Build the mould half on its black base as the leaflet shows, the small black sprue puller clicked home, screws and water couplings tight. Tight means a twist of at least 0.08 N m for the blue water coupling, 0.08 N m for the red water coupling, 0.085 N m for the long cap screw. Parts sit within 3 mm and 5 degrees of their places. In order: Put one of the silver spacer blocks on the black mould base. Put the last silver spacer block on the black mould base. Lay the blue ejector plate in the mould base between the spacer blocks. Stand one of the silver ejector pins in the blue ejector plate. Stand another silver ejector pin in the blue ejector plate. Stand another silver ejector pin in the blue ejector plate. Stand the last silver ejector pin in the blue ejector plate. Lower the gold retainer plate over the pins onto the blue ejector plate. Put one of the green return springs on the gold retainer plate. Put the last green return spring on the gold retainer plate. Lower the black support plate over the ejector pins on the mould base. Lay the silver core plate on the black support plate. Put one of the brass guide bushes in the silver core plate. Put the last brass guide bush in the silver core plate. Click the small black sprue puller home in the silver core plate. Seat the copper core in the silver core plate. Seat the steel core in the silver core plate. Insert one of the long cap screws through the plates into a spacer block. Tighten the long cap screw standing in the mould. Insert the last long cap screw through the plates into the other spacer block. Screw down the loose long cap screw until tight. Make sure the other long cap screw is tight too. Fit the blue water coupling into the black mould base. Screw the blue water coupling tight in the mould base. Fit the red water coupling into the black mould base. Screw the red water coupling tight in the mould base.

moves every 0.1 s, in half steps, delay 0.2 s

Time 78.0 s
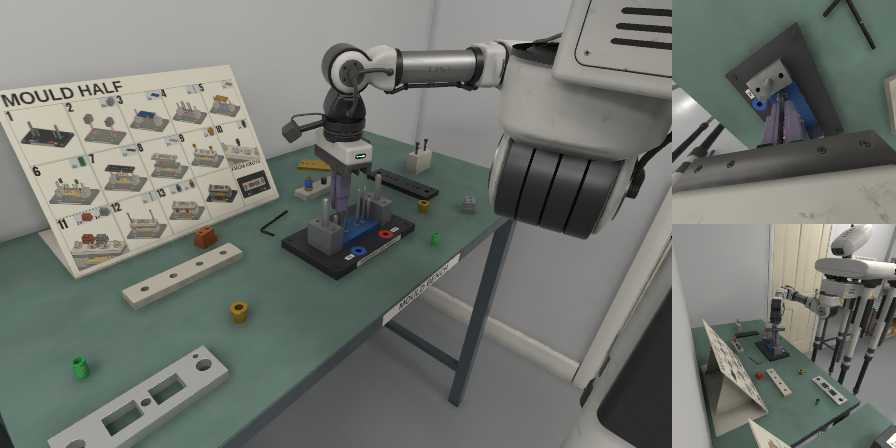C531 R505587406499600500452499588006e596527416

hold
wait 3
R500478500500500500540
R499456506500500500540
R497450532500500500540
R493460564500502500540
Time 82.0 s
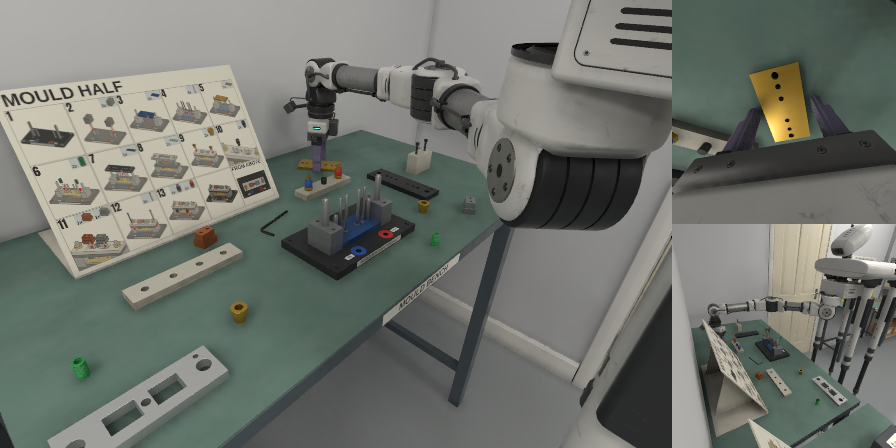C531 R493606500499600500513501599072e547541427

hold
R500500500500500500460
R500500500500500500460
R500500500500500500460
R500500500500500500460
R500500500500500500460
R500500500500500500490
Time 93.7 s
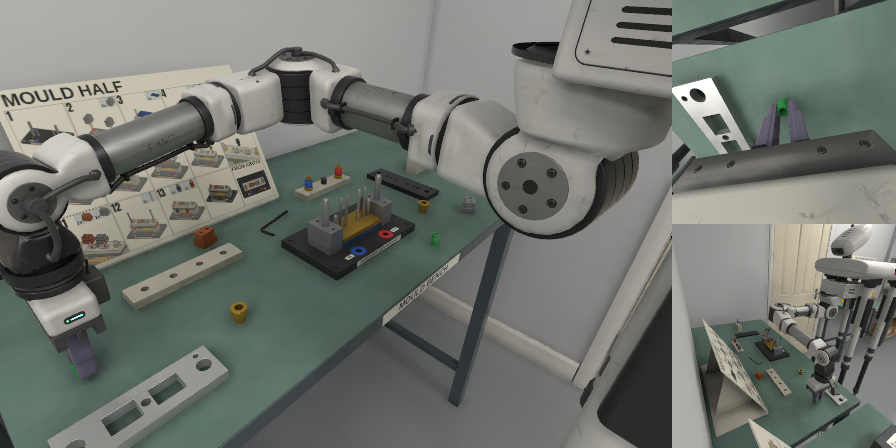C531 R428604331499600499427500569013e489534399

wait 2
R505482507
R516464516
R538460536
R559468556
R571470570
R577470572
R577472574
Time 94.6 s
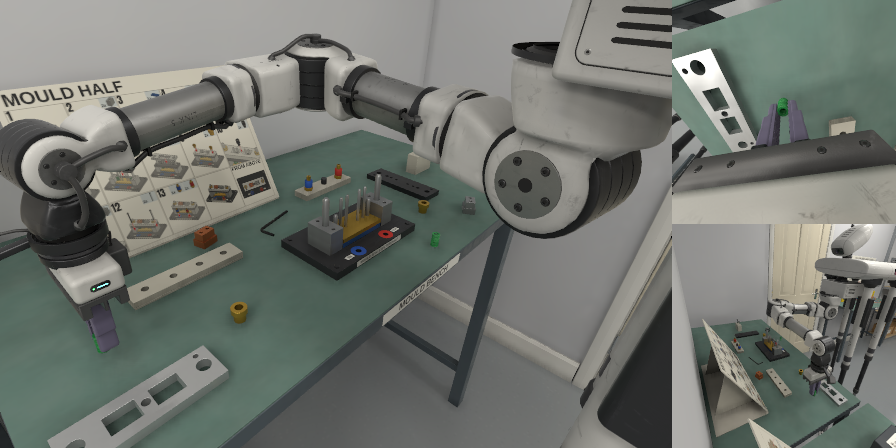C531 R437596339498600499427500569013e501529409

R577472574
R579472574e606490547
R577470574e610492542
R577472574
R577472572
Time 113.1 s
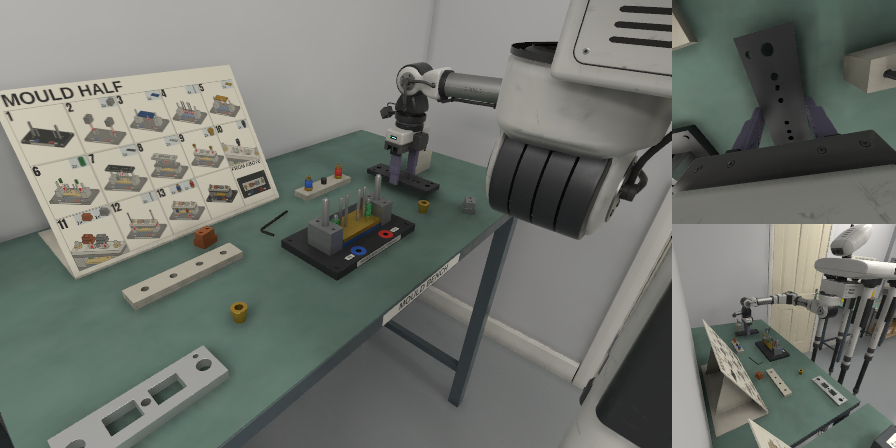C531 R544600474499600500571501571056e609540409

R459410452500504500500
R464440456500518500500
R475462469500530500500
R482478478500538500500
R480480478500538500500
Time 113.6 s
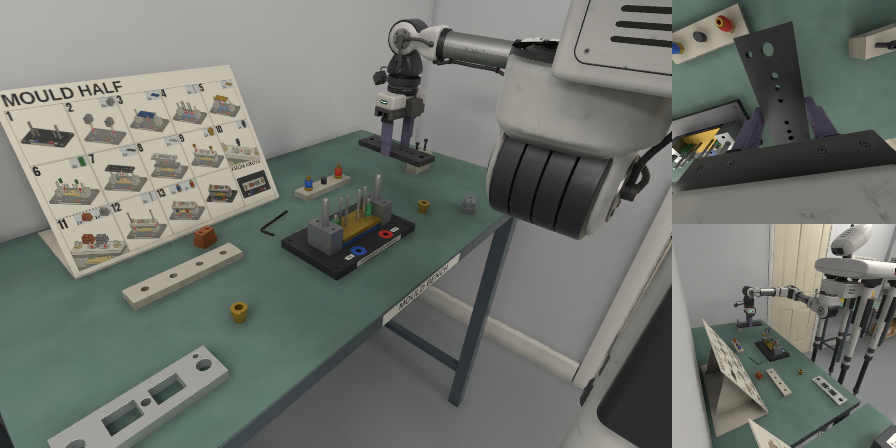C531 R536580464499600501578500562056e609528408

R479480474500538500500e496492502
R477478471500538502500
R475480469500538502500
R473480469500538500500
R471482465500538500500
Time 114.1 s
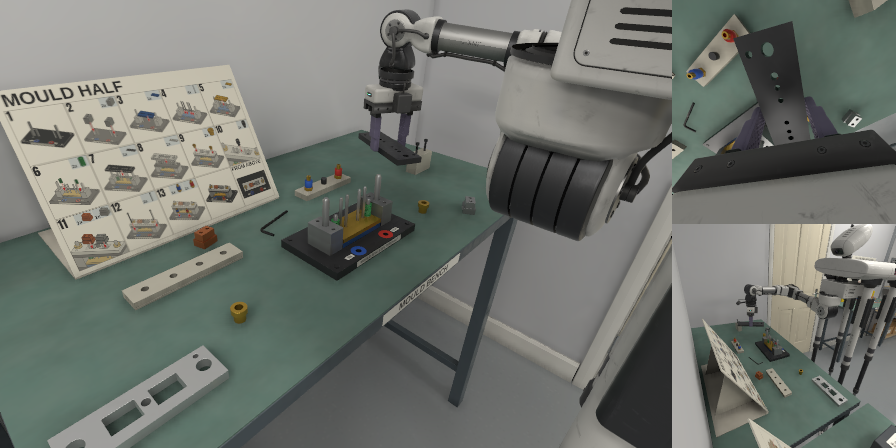C531 R530576457498600501595501532056e608526408

R470484463500538500500
R466484458500538500500
R464484456498538500500
R462484456498538500500
R462486456500538500500
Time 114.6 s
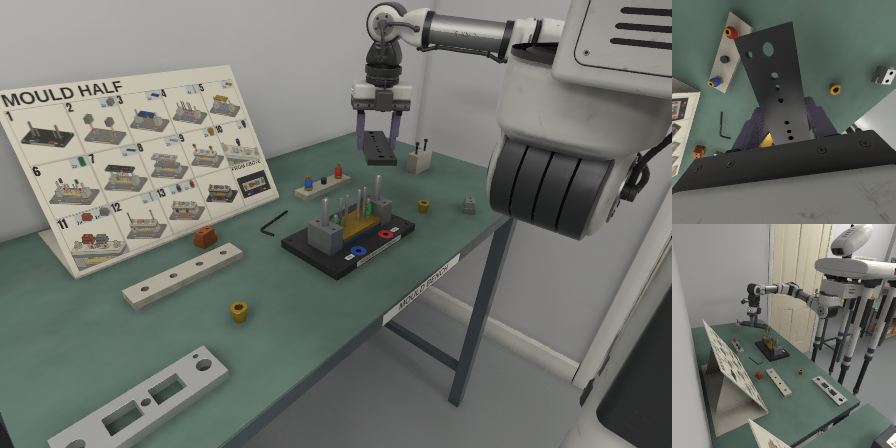C531 R523573448499600501600501501056e606522409

R464488458500538502500
R468488460500538500500
R471488465500538500500
R475490469500538500500e485490507
R479492474500538502500e487492505
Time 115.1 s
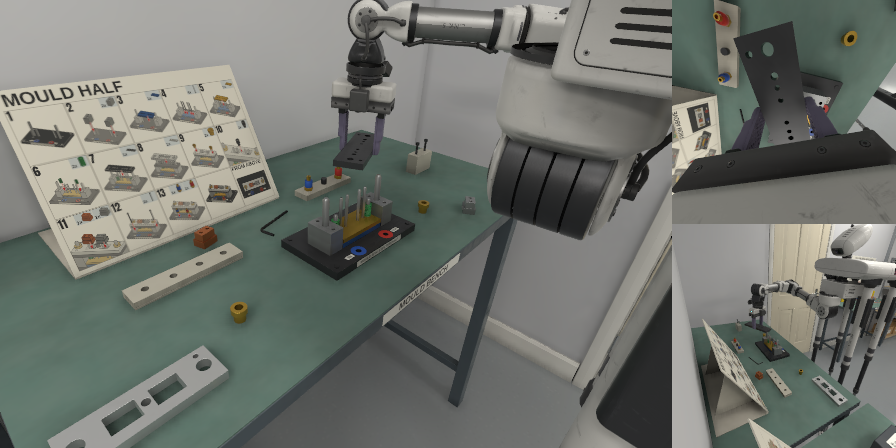C531 R514571438499600501595502468056e602517411

R480492476500538502500
R482494476500538500500
R481496474498538500500
R468502462498524500500
R459510452
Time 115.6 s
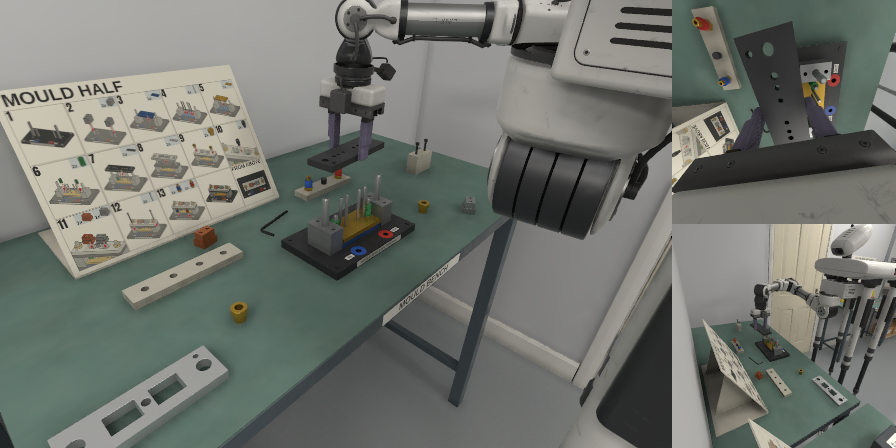C531 R508571431498600501578502437056e599514412

R464516458
R482518476
R495510491
hold
hold
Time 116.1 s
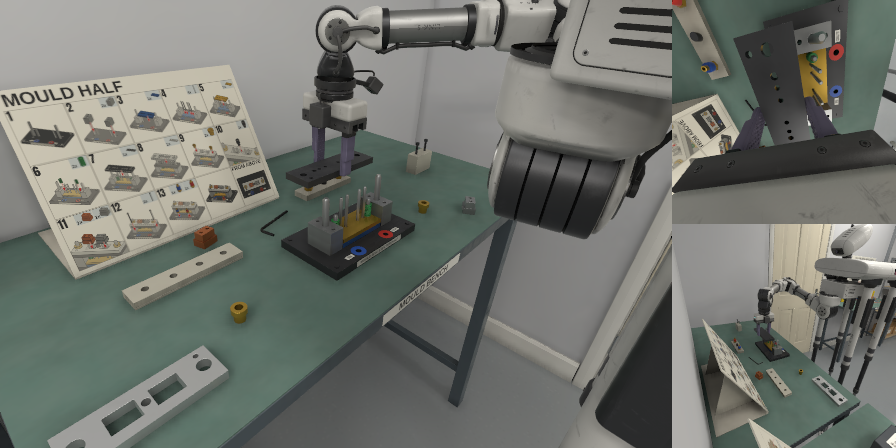C531 R501575423499600501573502432056e592512414

R500494500
hold
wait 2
R516494486500502500500
R529496473
R538496462
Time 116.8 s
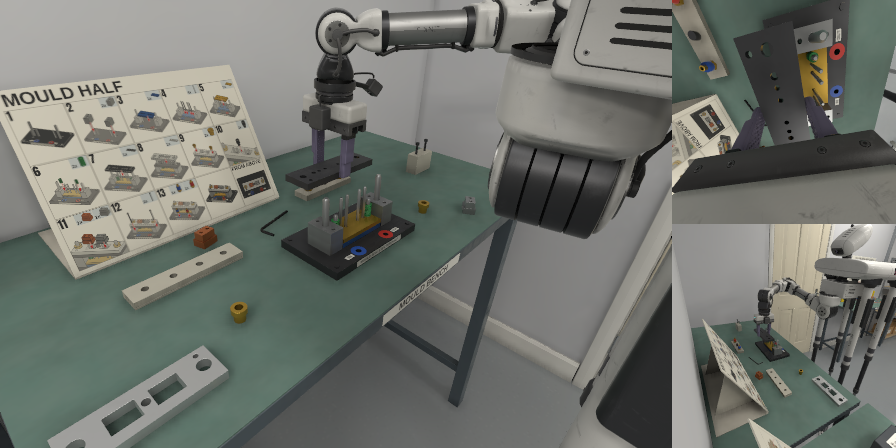C531 R501576423498600501573502432056e592513415

R538496462500500498500
R534496465
R527496475
R516496486e515504491
R507496495
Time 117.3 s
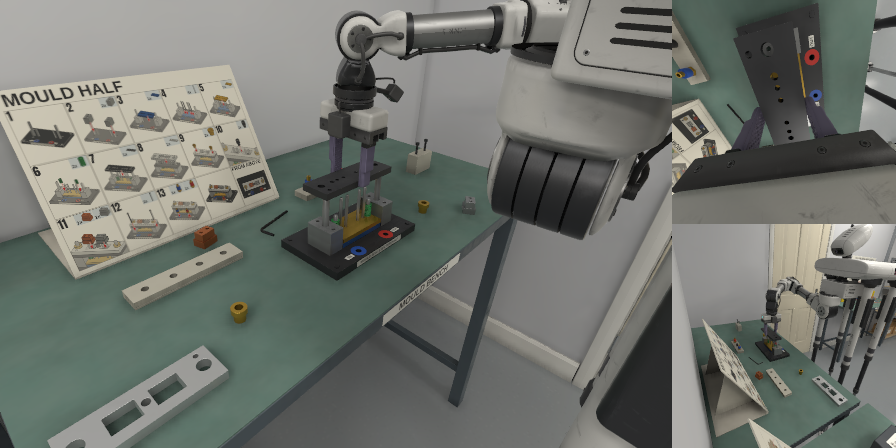C531 R510576414499600501573501431056e600512410

R502502498
R500508500
R500514500
R500518500
R500528500
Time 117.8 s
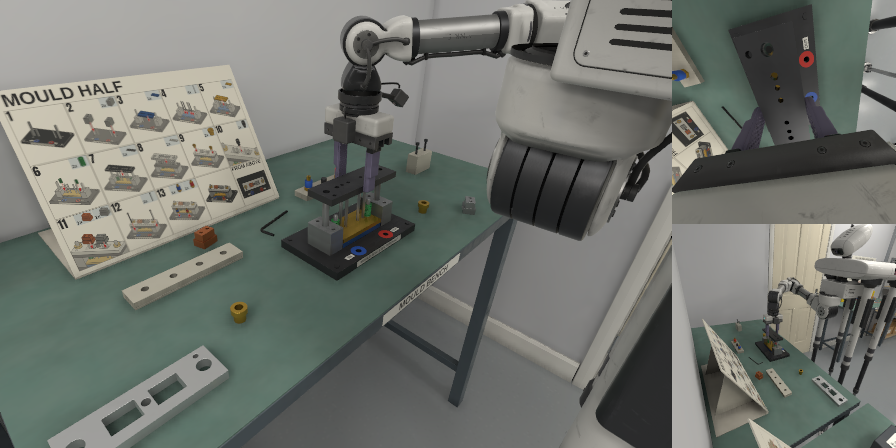C531 R511578413499600501573501431056e602513409

R500536500
R500538500
R500532500
R500522500
R500512500
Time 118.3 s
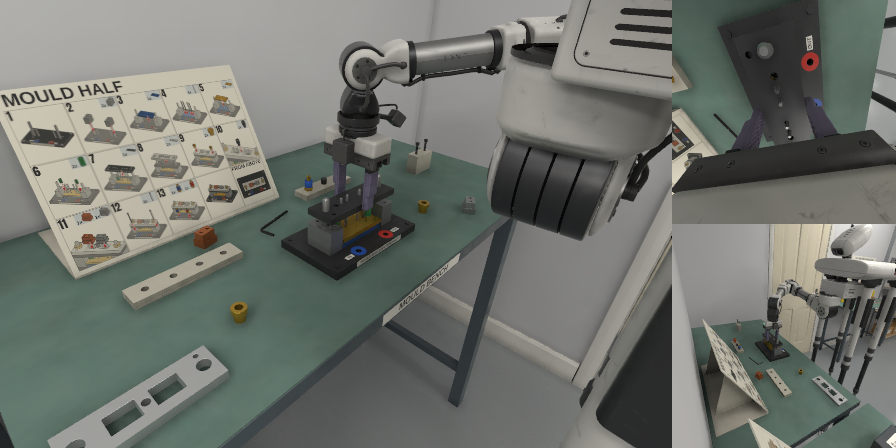C531 R511588413499600501573501431056e602517411

R500504500
hold
hold
R500502500500500500510
R500502500500500500509
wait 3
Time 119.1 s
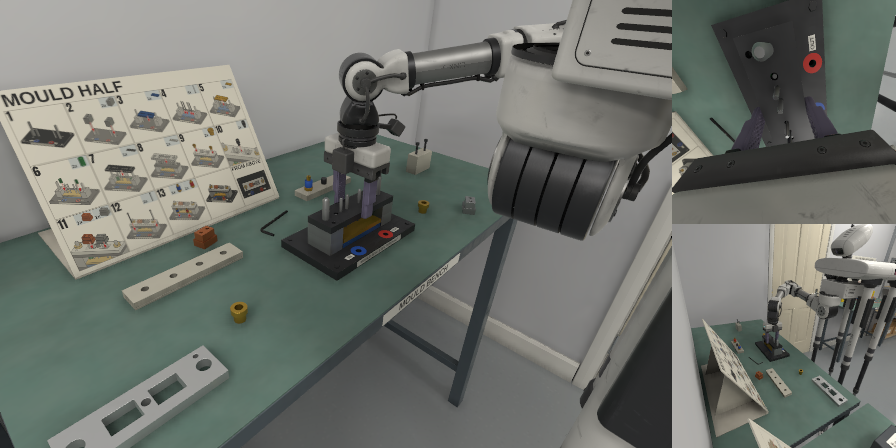C531 R511591413499600501573501431056e601518411

hold
hold
hold
R500476500500502500507
R494452497
R477432486
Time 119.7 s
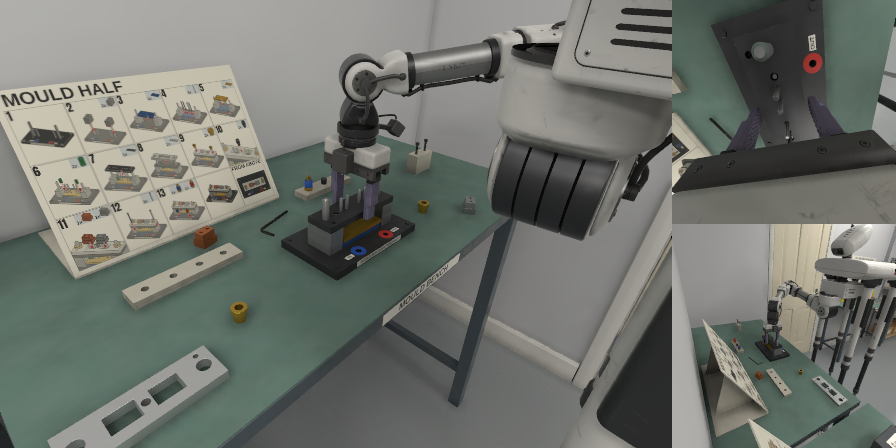C531 R511591413499600501573501431065e601518411

R457428471500494500500
R440444462500472500500e441480526
R430468455500446500500e426500537
R423488452500420500500
R419496449500402500500
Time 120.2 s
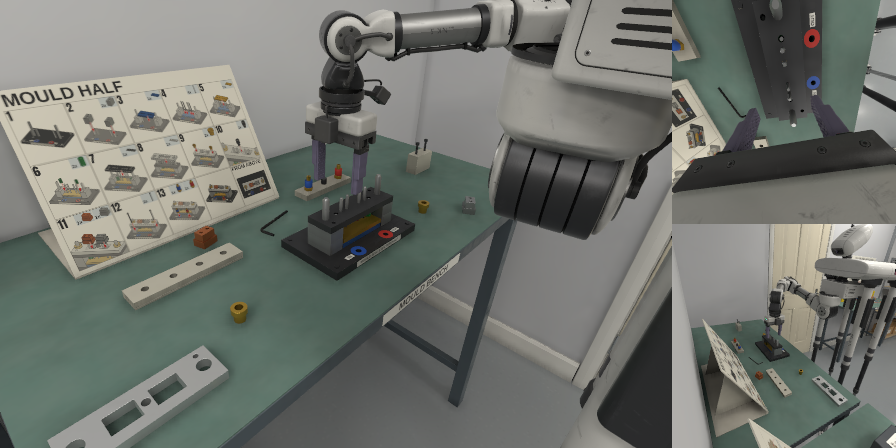C531 R502575407499600501580502440072e595511413

R413506445500398500500
R408512440500402500500
R408518434500408500500
R413520429500412500500
R422522420500414502500
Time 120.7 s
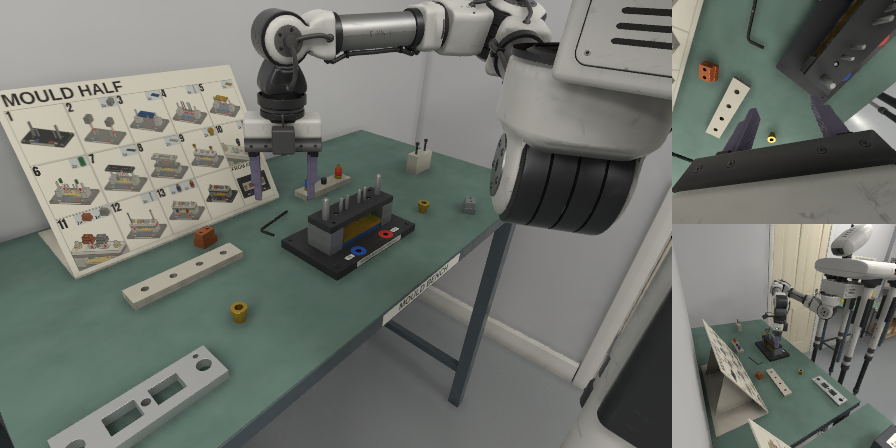C531 R477576390499600501596501528072e562516424

R431520412500414502500e388528498
R439520405500414502500
R448520402500416500500
R456520399500416500500
R463520394500418500500
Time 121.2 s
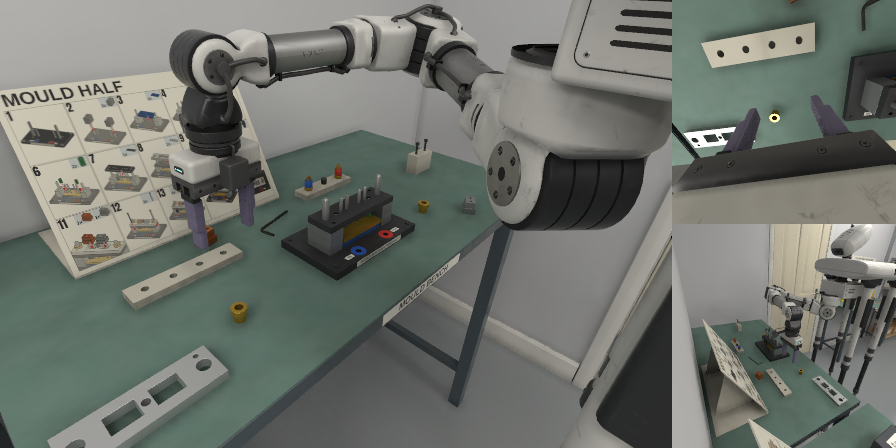C531 R460582367499600500550501587072e533522423

R467520392500420502500
R471520392498420500500
R475520391498416500500
R477520393500412500500
R480520401500408502500
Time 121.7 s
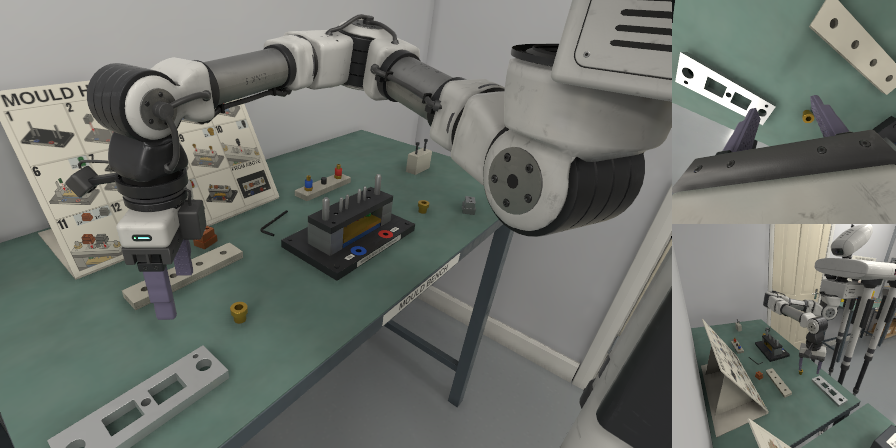C531 R453587342499600499487501599072e512525415

R483524414498410500500
R486532422498440500500
R487538430
R491538453
R494530477e482524482
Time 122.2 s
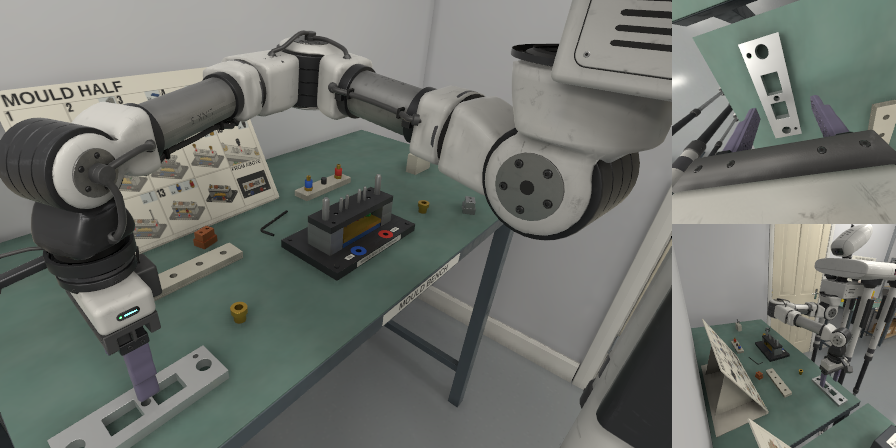C531 R448594317500600499428500569072e489531399

R499518494
hold
hold
hold
R500500500
hold
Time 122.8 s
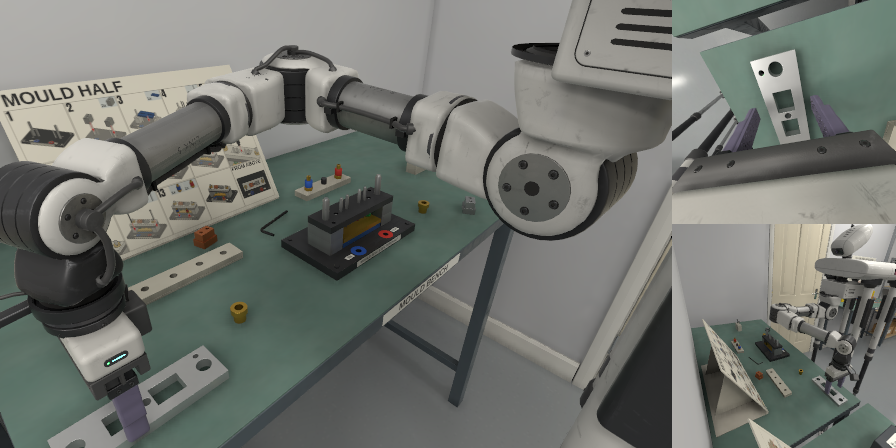C531 R447599314499600499428500570072e487534397

hold
R500518500500498500500
R500536500
R500538500500498500500
R498526500
R500514500
hold
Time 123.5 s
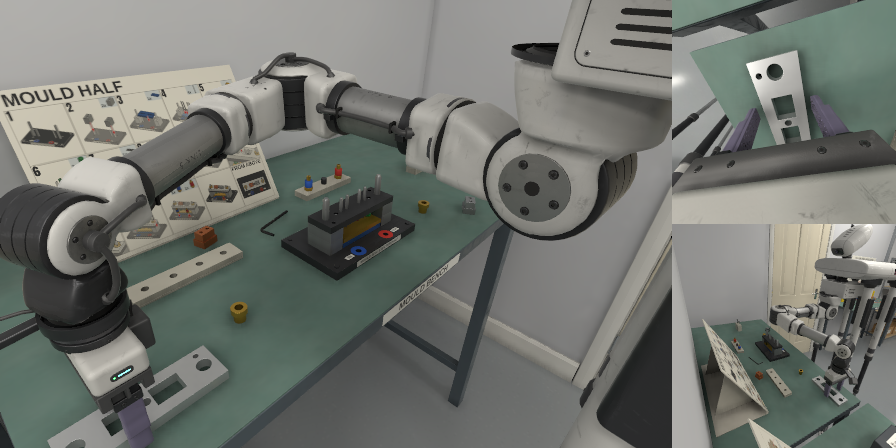C531 R447605314500600499427500569072e487537396

R500500500
hold
R500498500500500500460
R500500500500500500460
R500500500500500500460
hold
R500500500500500500460
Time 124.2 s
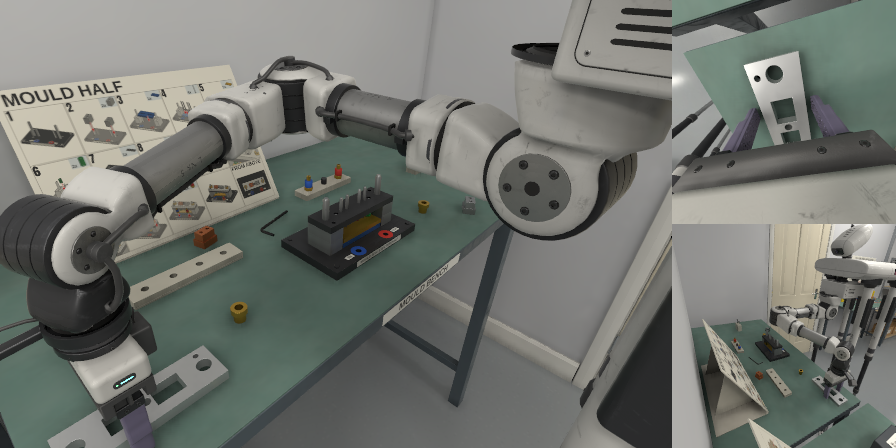C531 R447606314499600499427500569066e487537396

R500500500500500500460
R500500500500500500490
R500500500500500500490
R500500500500500500490
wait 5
R503478508
R506458519
R513444546
R523442571
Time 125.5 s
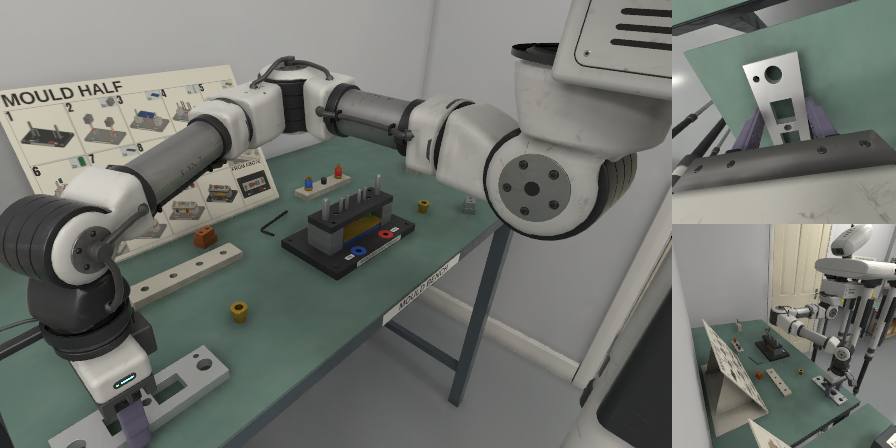C531 R447605315500600499427500569055e487537397

R529446591
R530454598
R532460602
R534464602
R536464602e598490548
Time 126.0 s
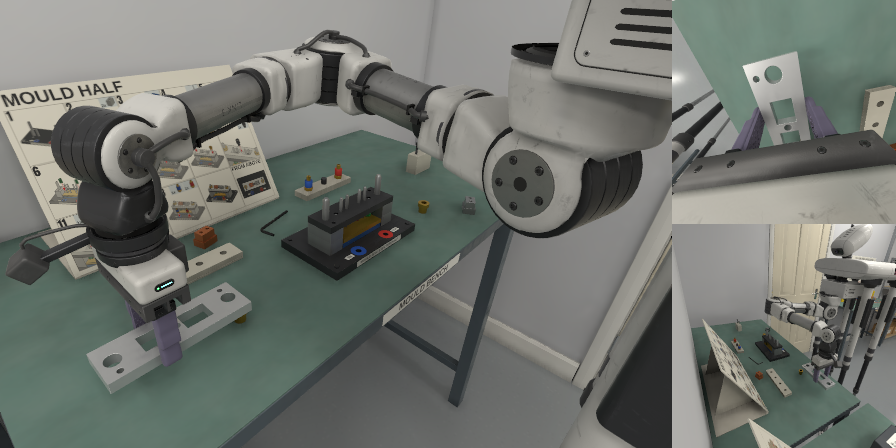C531 R453591333499600499427500569055e503529410

R540464601e600496543
R544464597
R551462594
R557462590
R562462585
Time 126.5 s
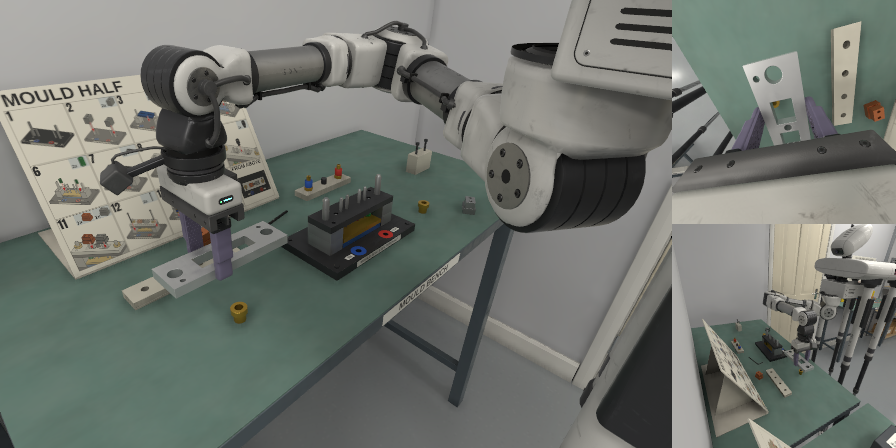C531 R462582359499600499427500568055e529527422

R570460578
R577460570
R586460561
R593462554
R598468548e628480471
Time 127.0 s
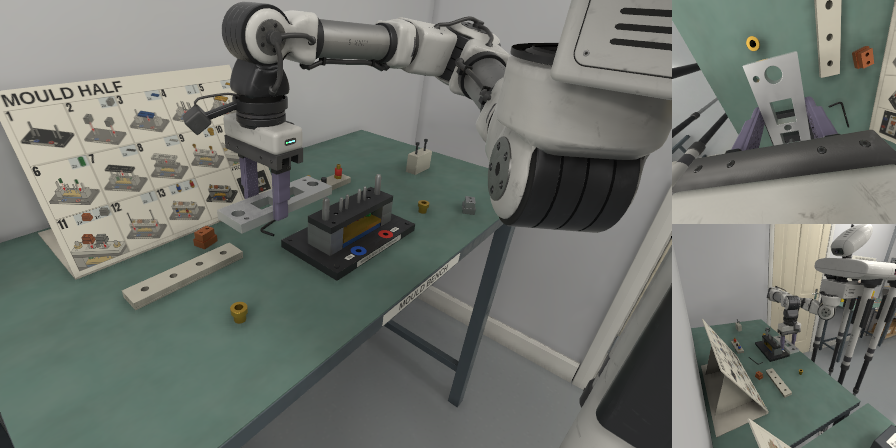C531 R479572380499600499427499568055e558525426

R600476546e629482461
R600488546e632478447
R596506544e625490441
R579530536e598512450
R554548526e566530467
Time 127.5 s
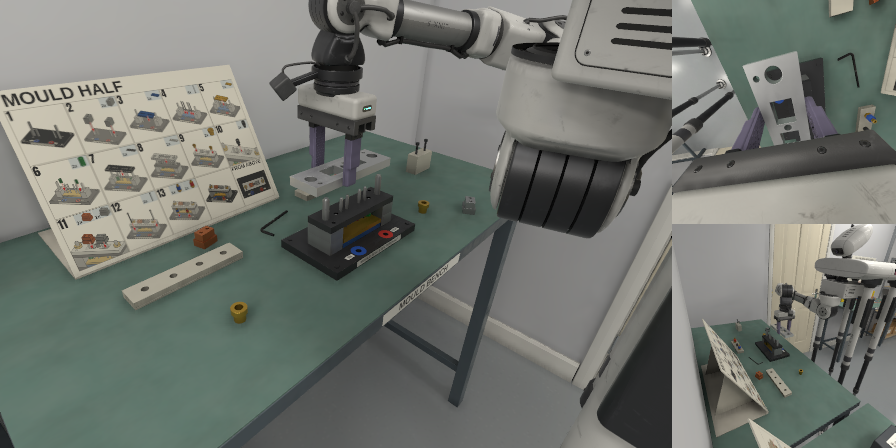C531 R504566393498600500427499568055e591522418

R527548515e530530485
R512536505
R504518500
R500506500502500500500
hold
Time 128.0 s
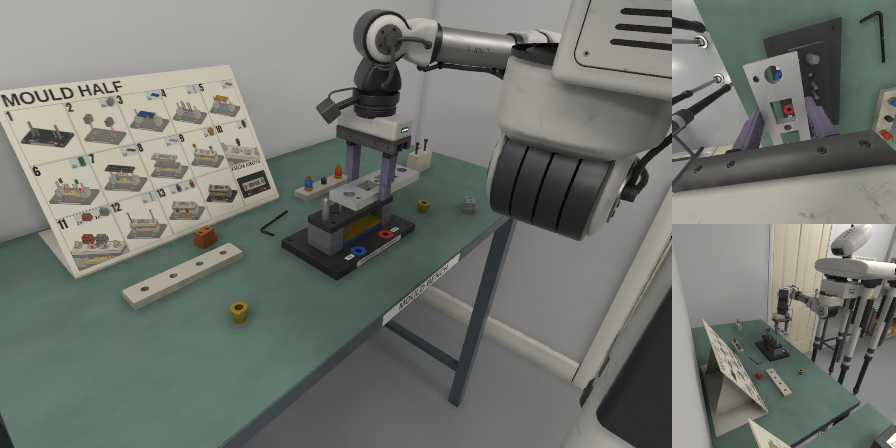C531 R517576400499600500427500569055e607528410

hold
hold
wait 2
R489500511
R475500524
R466500533
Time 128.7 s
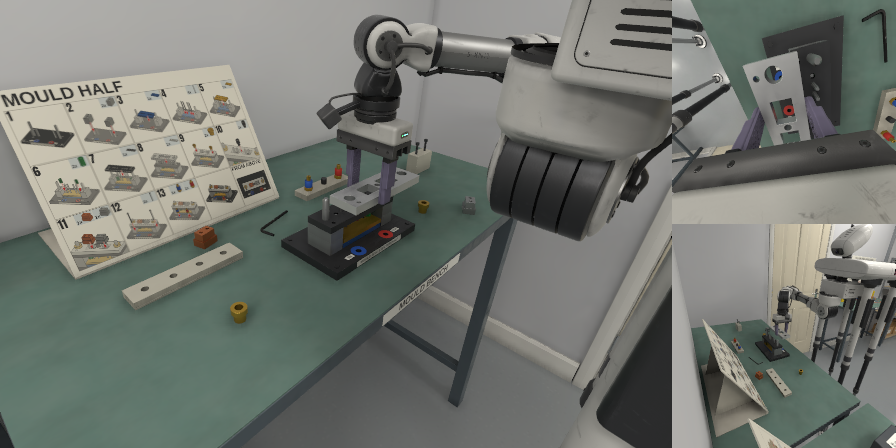C531 R516577400499600500427499569055e607528410

R464500535
R469500529
R476500522
R487498513
R495498506
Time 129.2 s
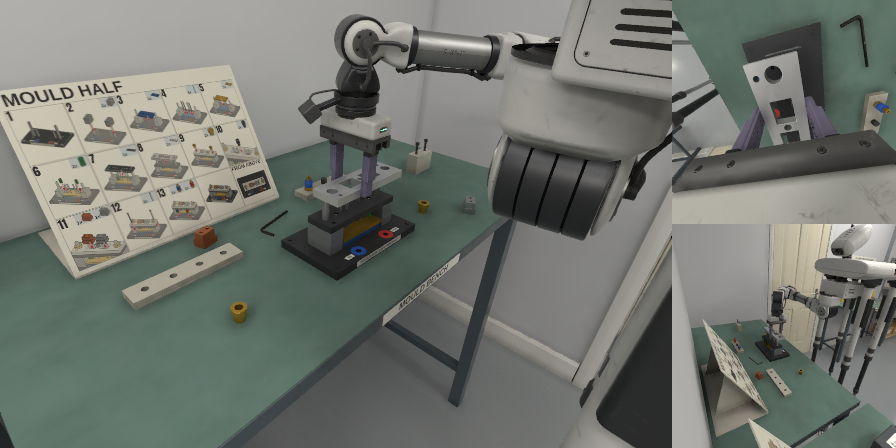C531 R509577407499600500427499568055e599528414

R500506500
R500514498
R500522500
R500528500500502498500
R502534500
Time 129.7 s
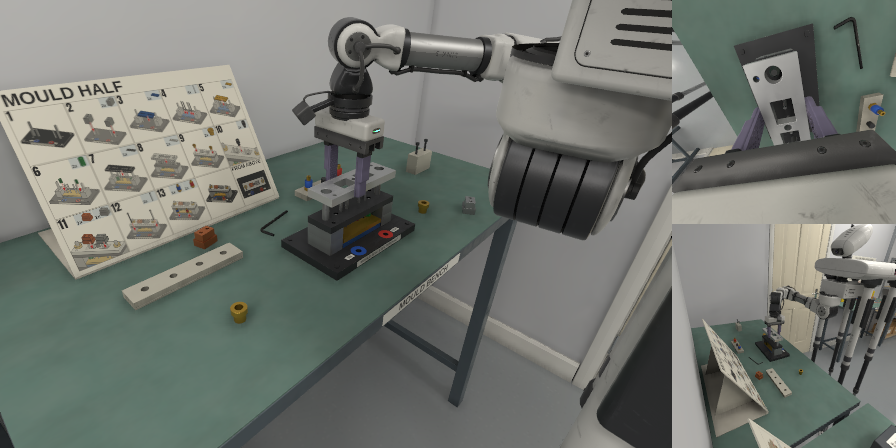C531 R507579408499600500427499569055e598528415

R500536500
R500528500
R500518500
hold
hold
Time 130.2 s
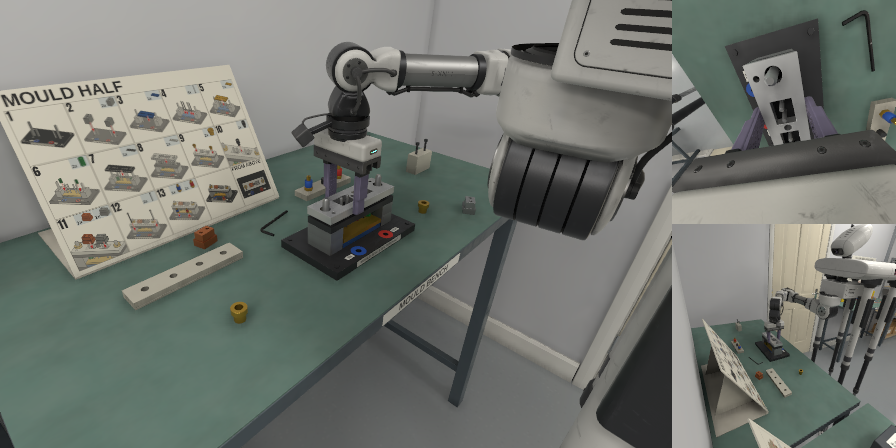C531 R507587408500600500428500569055e597532416

hold
hold
R502500500502498500500
hold
hold
hold
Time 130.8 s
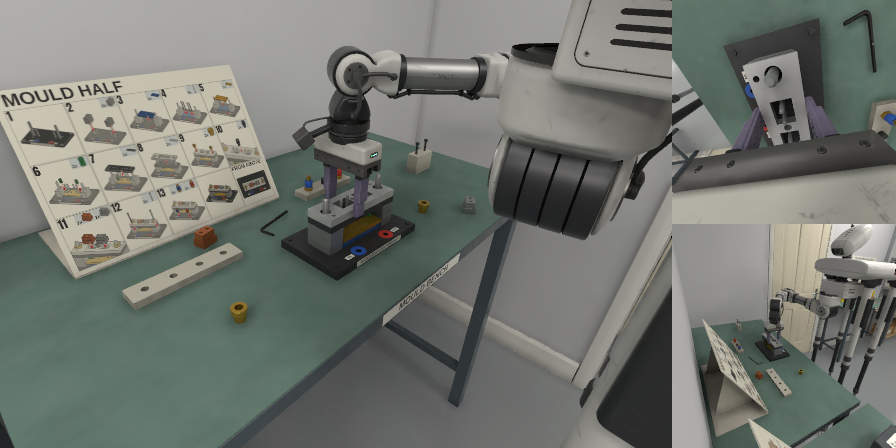C531 R507588408499600501427499569055e598533416

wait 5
R500502500502500500510
R500502500502500500509
hold
hold
hold
hold
